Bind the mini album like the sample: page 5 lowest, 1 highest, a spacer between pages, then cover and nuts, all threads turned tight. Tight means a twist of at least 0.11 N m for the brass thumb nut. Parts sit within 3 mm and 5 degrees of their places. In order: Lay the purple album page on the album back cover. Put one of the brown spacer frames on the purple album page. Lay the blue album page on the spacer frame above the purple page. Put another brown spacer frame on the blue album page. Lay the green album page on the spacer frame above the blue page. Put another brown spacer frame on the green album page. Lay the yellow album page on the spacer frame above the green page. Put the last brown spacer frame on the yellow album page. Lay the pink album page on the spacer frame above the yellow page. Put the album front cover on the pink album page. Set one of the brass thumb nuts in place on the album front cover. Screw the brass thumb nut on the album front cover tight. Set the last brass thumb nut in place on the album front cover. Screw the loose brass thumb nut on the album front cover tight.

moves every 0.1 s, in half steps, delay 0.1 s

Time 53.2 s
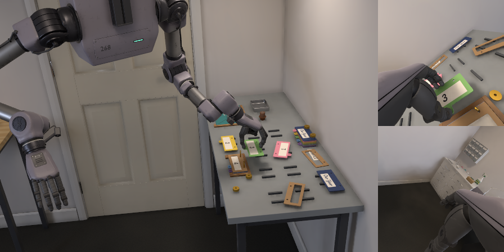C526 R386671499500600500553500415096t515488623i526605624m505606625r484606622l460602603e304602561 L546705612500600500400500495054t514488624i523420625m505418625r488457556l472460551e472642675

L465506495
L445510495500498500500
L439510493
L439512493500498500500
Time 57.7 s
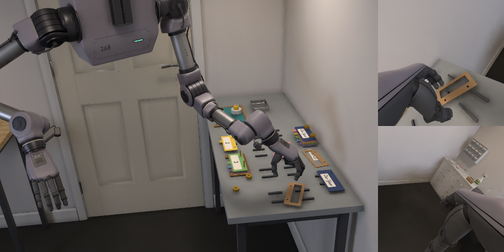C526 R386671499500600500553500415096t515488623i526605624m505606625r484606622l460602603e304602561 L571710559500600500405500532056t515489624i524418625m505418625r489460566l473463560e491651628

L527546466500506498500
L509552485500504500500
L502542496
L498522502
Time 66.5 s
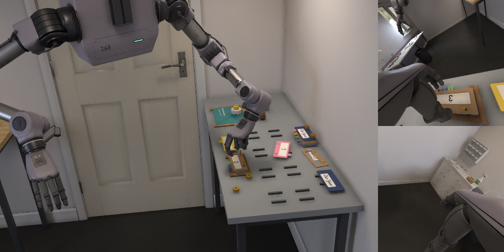C526 R386671499500600500553500415096t515488623i526605624m505606625r484606622l460602603e304602561 L531709612500600501582499558056t515489624i524418625m505418625r489460566l473462559e513626683

L503500512498420500500
L501502518498420500500
L502502522500420500500
L498500528500418500500
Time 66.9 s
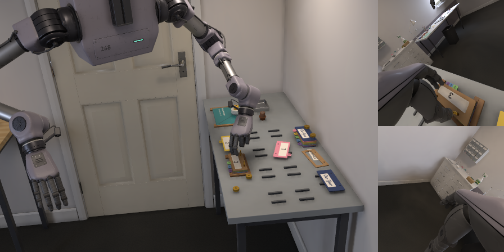C526 R386671499500600500553500415096t515488623i526605624m505606625r484606622l460602603e304602561 L532709614500600501538500592056t515489624i524418625m505418625r489460566l473462559e512616695

L497500532500418498500
L495500539498420498500
L496502543498422498500
L494502549500424498500
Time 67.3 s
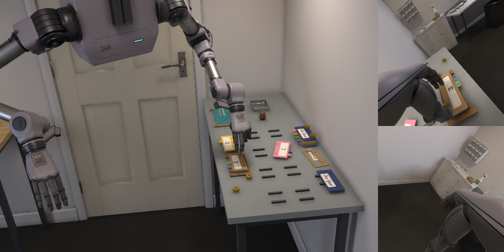C526 R386671499500600500553500415096t515488623i526605624m505606625r484606622l460602603e304602561 L531709620499600500483499599056t515489624i524418625m505418625r489460566l473462559e497614702

L492502551500428498500
L490502553500428498500
L491502555500430498500
L491502557500432498500
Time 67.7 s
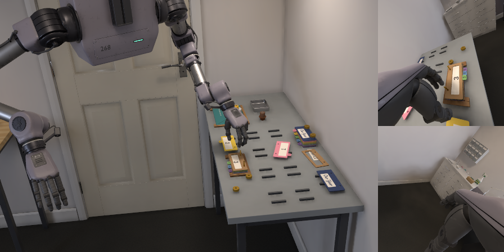C526 R386671499500600500553500415096t515488623i526605624m505606625r484606622l460602603e304602561 L530709630499600500437500577056t515489624i524418625m505418625r489460566l473462559e481613706

L491502563500426500500
L489502565500424500500
L490506567500420500500
L489516563500426500500
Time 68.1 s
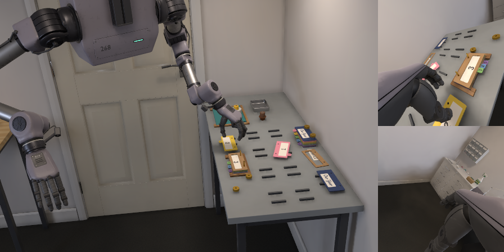C526 R386671499500600500553500415096t515488623i526605624m505606625r484606622l460602603e304602561 L528709643500600500407500537056t515489624i524418625m505418625r489460566l473462559e473611707

L492534549502444500500
L495548531502464500500
L499548512
L500536504500494500500
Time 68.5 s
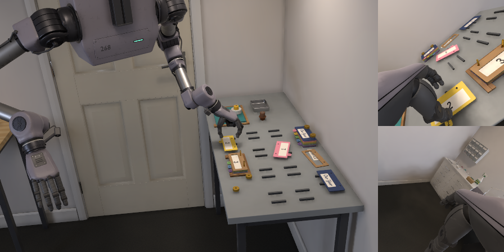C526 R386671499500600500553500415096t515488623i526605624m505606625r484606622l460602603e304602561 L526715653500600500400500497056t515489624i524418625m505418625r489460566l473462559e465616703

L500518500
hold
hold
L500508502
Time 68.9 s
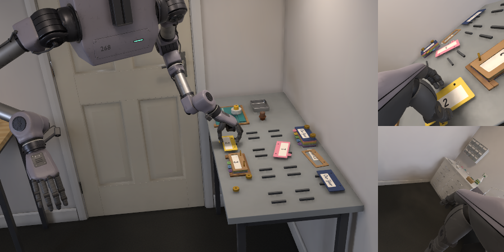C526 R386671499500600500553500415096t515488623i526605624m505606625r484606622l460602603e304602561 L526720653500600500400500494056t515489624i524418625m505418625r489460566l473462559e464619701

L498514500t500498500i500502500m500502500
L498512500t500494500i499505500m500505500
Lt500491500i499508500m500508500
Lt500489500i499510500m500510500
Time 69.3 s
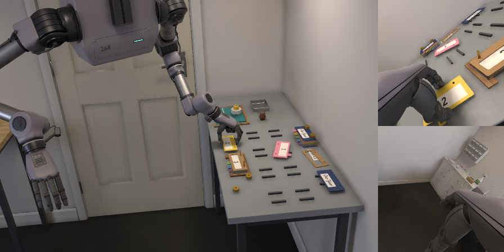C526 R386671499500600500553500415096t515488623i526605624m505606625r484606622l460602603e304602561 L526722653500600500400500494052t515487624i523420625m505420625r489460566l473462559e464620700

Lt500496500i500505500m500505500
Lt500501500i500505500m500501500
Lt501495499i500502500m500503499r500500499
Lt501488498i500505499m500506498r500500497l500500498
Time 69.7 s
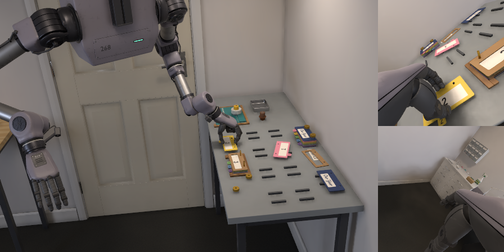C526 R386671499500600500553500415096t515488623i526605624m505606625r484606622l460602603e304602561 L526722653500600500400500494042t515483625i523427625m505425626r489460566l473462559e464620700

Lt502482496i499508498m500508497
L500500500r500500497l500500497
L500484500m500509498r500500497
L500464498t502482497r500500497l500500498
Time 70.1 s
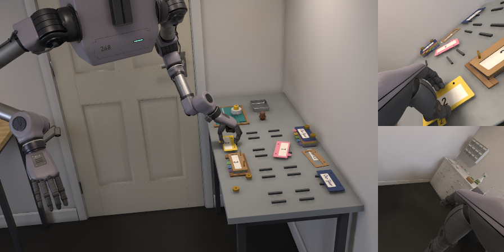C526 R386671499500600500553500415096t515488623i526605624m505606625r484606622l460602603e304602561 L526722653500600500400500494041t514482624i523427625m505425625r489460563l473462557e464620700

L502438496r500500497l500500498
L505424490
L521436462r500499497l500499498
L536460431
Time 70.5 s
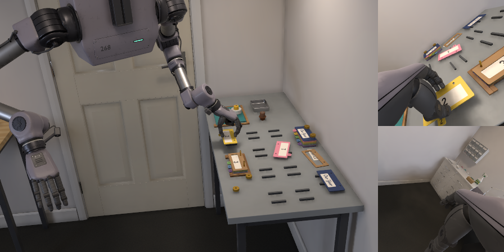C526 R386671499500600500553500415096t515488623i526605624m505606625r484606622l460602603e304602561 L527711653500600500400500494041t514482624i523428625m505425625r489460559l473462555e465613705

L548482406500502500500l500499498
L550494404r500499499l500499498
L550498404
L550500404
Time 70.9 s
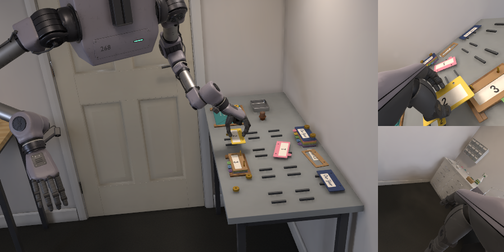C526 R386671499500600500553500415096t515488623i526605624m505606625r484606622l460602603e304602561 L535705636500600500400500495041t514482624i523428625m505425626r488459557l473461552e469624697

L550500404r500499499l500499499
L545500416
L537500433
L522500456
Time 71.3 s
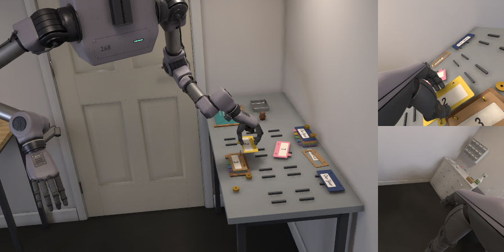C526 R386671499500600500553500415096t515488623i526605624m505606625r484606622l460602603e304602561 L545705617500600500400500495041t514482624i523428625m505425626r488458556l472460551e473638680

L510500479
hold
L500500500
hold
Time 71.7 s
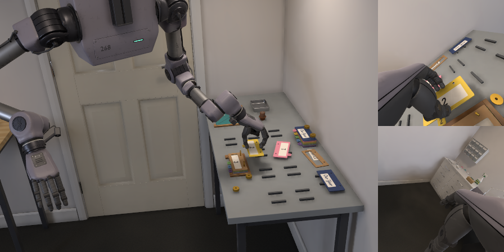C526 R386671499500600500553500415096t515488623i526605624m505606625r484606622l460602603e304602561 L548705611500600500400500495041t514482624i523428625m505425626r488458556l472460551e474642674

L498500500
L484502499
L466506497
L447508492500498500500
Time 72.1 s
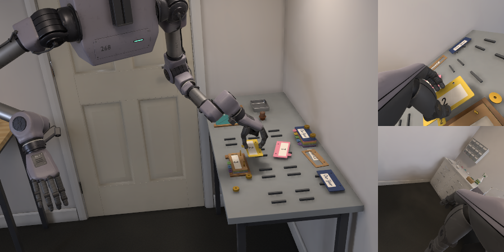C526 R386671499500600500553500415096t515488623i526605624m505606625r484606622l460602603e304602561 L546706611500600500400500495041t514482624i523428625m505425626r488458556l472460551e473642674

L439510491
L439512493
L445516495500498500500
L466520497
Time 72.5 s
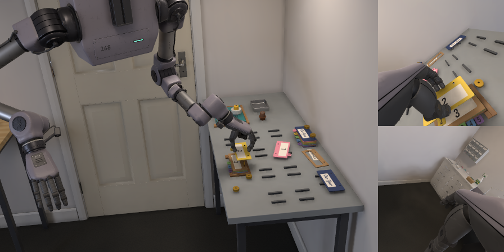C526 R385671499500600500553500415096t515488623i526605624m505606625r484606622l460602603e304602561 L534708610500600500400500494041t514482624i523428625m505425626r488458556l472460551e460642670

L486522497
L498518500
L502512500
L500508500
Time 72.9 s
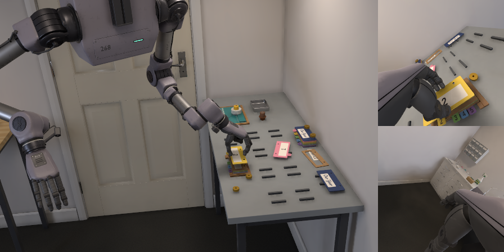C526 R386671499500600500553500415096t515488623i526605624m505606625r484606622l460602603e304602561 L531712609500600500400500493041t514482624i523428625m505425626r488458556l472460551e455642668

L500506500
L500504500
hold
hold
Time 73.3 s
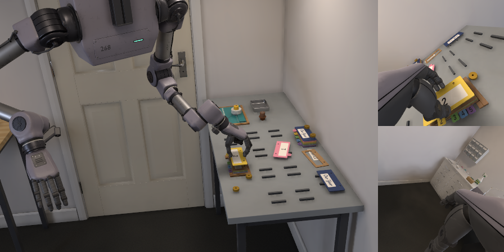C526 R386671499500600500553500415096t515488623i526605624m505606625r484606622l460602603e304602561 L531713609500600500400500493041t514482624i523428625m505425626r488458556l472460551e455642667

L500514500
L500528500
L500530500
L500520500i499508498
L500510500500502500500t502487498i500504499m500505498r500500502l500501502
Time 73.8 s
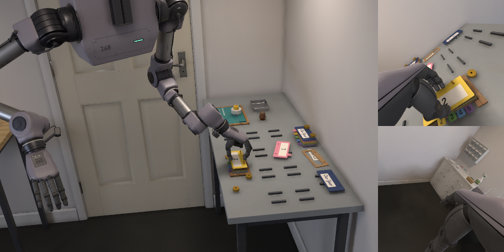C526 R386671499500600500553500415096t515488623i526605624m505606625r484606622l460602603e304602561 L531717609500600500400500493041t514482624i523428625m505425626r488458556l472460551e456643667

L500504500t501497499i500498500m500500499r500502506l501502505
Lt501503500i501493500m500496500r500501507l500502505
Lt500505500i501493500m500496500l500501505
Lt500505500i501493500m500496500r500501505l500501505
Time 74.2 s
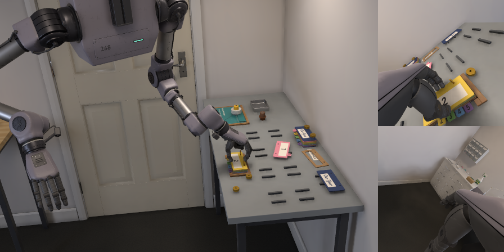C526 R386671499500600500553500415096t515488623i526605624m505606625r484606622l460602603e304602561 L531719609500600500400500494043t515482624i523425625m505424625r489459561l473462555e456643666

Li500498500
L500498500
L500482500t500504500i500497500m500496500
L504466502t500507500i501493500m500493500
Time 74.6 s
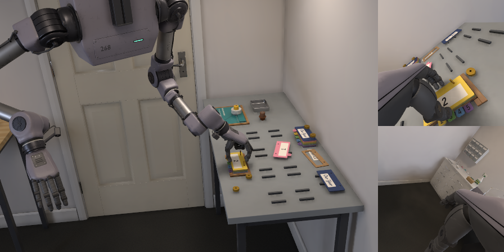C526 R386671499500600500553500415096t515488623i526605624m505606625r484606622l460602603e304602561 L531718609500600500400500494052t515486624i524420625m505420625r489460566l473463560e456643666

L526456502t500510500i501490500m500490500
L556456503500498500500t500511500i501490500m500490500
L587470505500496500500t500509500i501492500m500492500
L603488506500496500500
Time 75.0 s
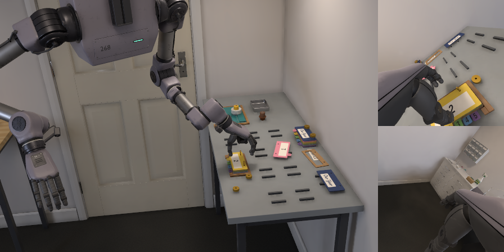C526 R385671499500600500553500415096t515488623i526605624m505606625r484606622l460602603e304602561 L536711609500600500400500494073t515497624i524409625m505409625r489460566l473463560e461643669

L607498505502496500500
L609498505502494498500
L609500505500494498500
L611500507500494500500
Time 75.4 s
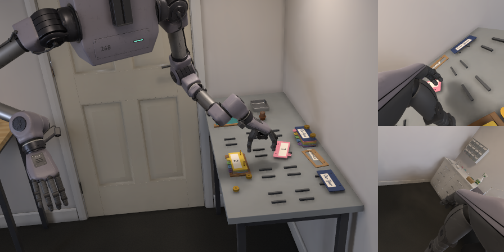C526 R386671499500600500553500415096t515488623i526605624m505606625r484606622l460602603e304602561 L558709611500600500400500490082t515502624i525405625m505405625r489460566l473463560e483643671

L609498507500494500500
L609498505
L611500505500496498500
L609500505500494498500
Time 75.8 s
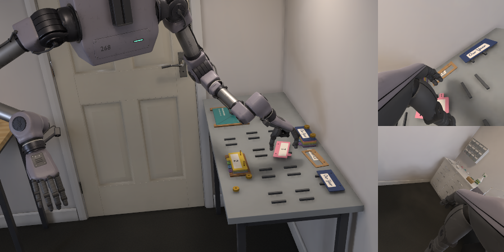C526 R386671499500600500553500415096t515488623i526605624m505606625r484606622l460602603e304602561 L581709612499600500401499487082t515502624i525405625m505405625r489460566l473463560e502641667

L603504506500494500500
L597510506502496500500
L575528504502496498500
L546544502
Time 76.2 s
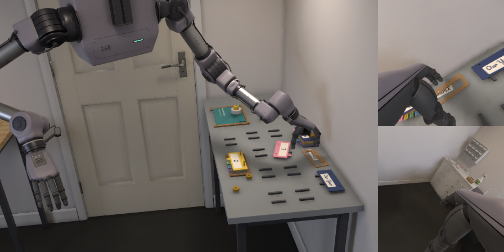C526 R386671499500600500553500415096t515488623i526605624m505606625r484606622l460602603e304602561 L602710613499600500401499483082t515502624i525405625m505405625r489460566l473463560e515639658

L516552501
L504544500
L498526498
L498510498500500500500
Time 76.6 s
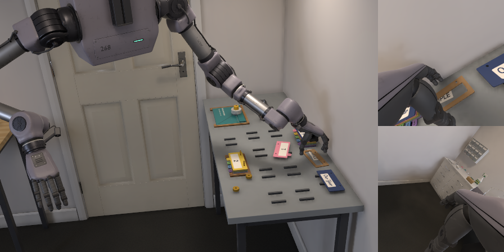C526 R386671499500600500553500415096t515488623i526605624m505606625r484606622l460602603e304602561 L608719614500600500402500482082t515502624i525405625m505405625r489460566l473463560e518640647

hold
hold
L500508500
L500516500
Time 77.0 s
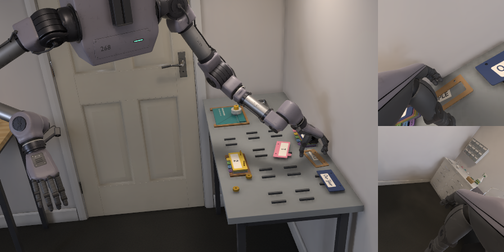C526 R386671499500600500553500415096t515488623i526605624m505606625r484606622l460602603e304602561 L608720613500600500402500482082t515502624i525405625m505405625r489460566l473463560e518641646

L500520500500498500500
L500518500t500497500i500502500m500502500
L500512500500500500500t500494500i499505500m500505500
L500504500t500491500i499508500m500509500
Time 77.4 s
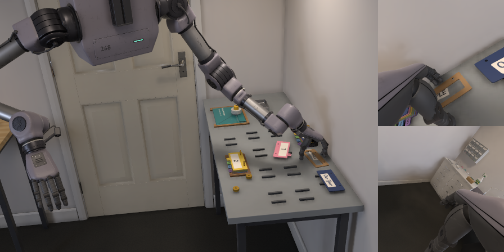C526 R386671499500600500553500415096t515488623i526605624m505606625r484606622l460602603e304602561 L608724613500600500402500481080t515500624i525406625m505406625r489460566l473463560e518641643

L500500500500502500500t500490500i499510500m500510500
Lt500489500i499511500m500511500
Lt500489500i499511500m500511500
Lt500489500i499511500m500511500
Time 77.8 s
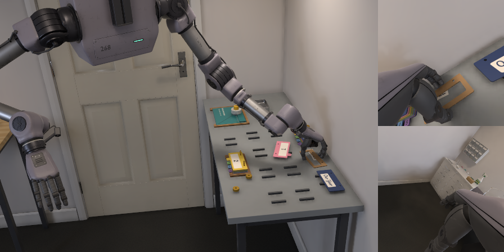C526 R386671499500600500553500415096t515488623i526605624m505606625r484606622l460602603e304602561 L608724613500600500402500482055t515488624i524419625m505419625r489460566l473463560e518641643

Lt500495500i499510500m500510500
Lt501495499i500503499m500503499r500500499l500500499
Lt501493499i500502499m500503499r500500497l500500498
Lt501491499l500500497
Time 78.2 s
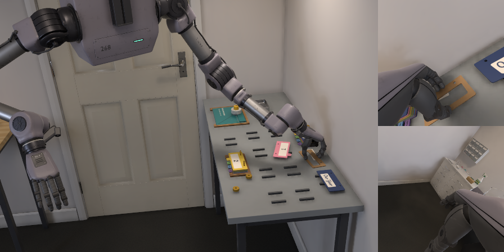C526 R386671499500600500553500415096t515488623i526605624m505606625r484606622l460602603e304602561 L609724613500600500402500482042t515483624i523427625m505425625r489460565l473463559e518641643

Lt501490499i500503500m500504499r500500497
Lt501489499m500505499r500500497l500500497
L498500502t501488498
L500484502t501487498i500504499m500506498r500500497l500500498
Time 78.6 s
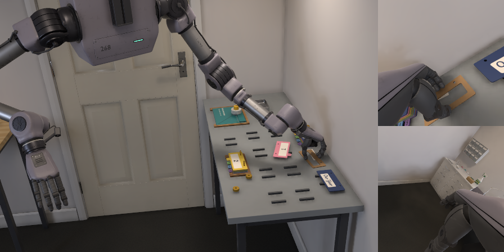C526 R386671499500600500553500415096t515488623i526605624m505606625r484606622l460602603e304602561 L608724613500600500402500482042t515482624i523427625m505425625r489460561l473463556e518641643

L500462502t501486498i500505499m500507498l500499498
L500434500t502485497i500506499m500508498r500499498l500499498
L492420499
L462428499500502500500r500499498l500499498
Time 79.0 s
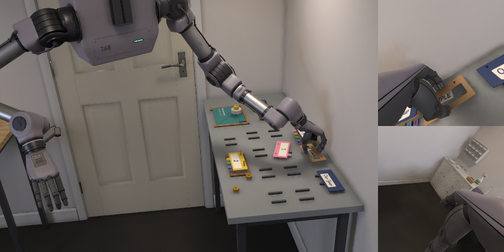C526 R386671499500600500553500415096t515488623i526605624m505606625r484606622l460602603e304602561 L608714613500600500402500482042t514482624i523427625m505424625r488459559l473462553e518640649

L428450498500504500500
L398478498500506502500
L389492497500508502500r500499499l500499499
L383500498500508502500
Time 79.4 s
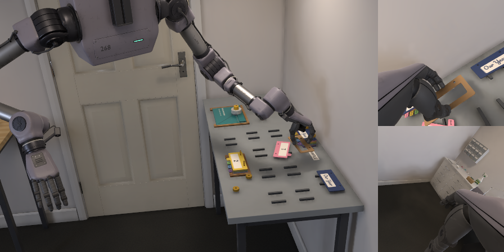C526 R386671499500600500553500415096t515488623i526605624m505606625r484606622l460602603e304602561 L593705613500600500401501485042t515482624i523426625m505424626r488459557l472461552e512638664

L383502498500508500500
L383504498498508500500
L383502498498508502500
L388502499500506502500
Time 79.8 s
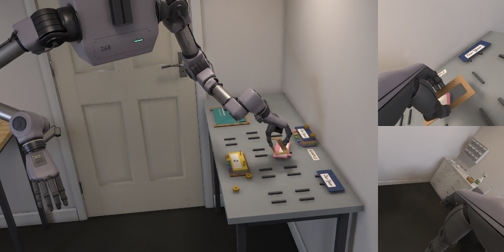C526 R386671499500600500553500415096t515488623i526605624m505606625r484606622l460602603e304602561 L569705613501600500400501491042t515482624i523426625m505424626r488458556l472460551e496640673

L400500498500506502500
L420502499
L446500498500504500500
L474500498
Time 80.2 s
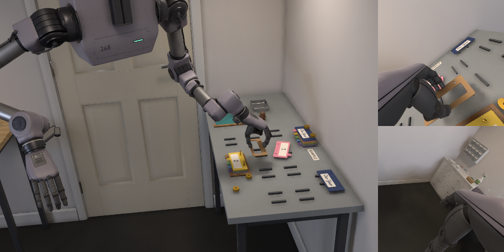C526 R385671499500600500553500415096t515488623i526605624m505606625r484606622l460602603e304602561 L550705612500600500400500494042t515482624i523426625m505424626r488458556l472460551e478641675

hold
hold
hold
L484502497
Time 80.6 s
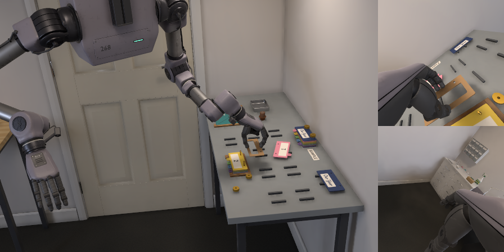C526 R386671499500600500553500415096t515488623i526605624m505606625r484606622l460602603e304602561 L548705612500600500400500495042t515482624i523426625m505424626r488458556l472460551e474642675

L465506495
L445510493
L439510491
L439512491
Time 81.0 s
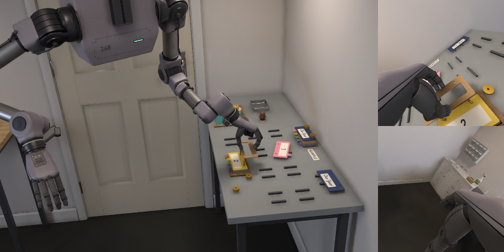C526 R386671499500600500553500415096t515488623i526605624m505606625r484606622l460602603e304602561 L540707611500600500400500495042t515482624i523426625m505424626r488458556l472460551e467642673

L445516493
L465520495
L486520499
L498518500
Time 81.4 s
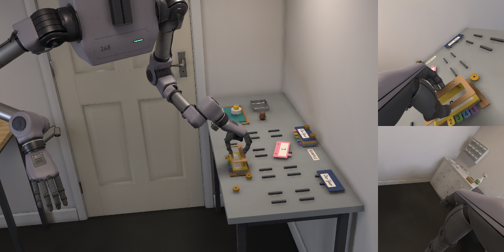C526 R385671499500600500553500415096t515488623i526605624m505606625r484606622l460602603e304602561 L531710610500600501400500495042t515482624i523426625m505424626r488458556l472460551e455642669

L500512500
L500510500
L502508500
hold
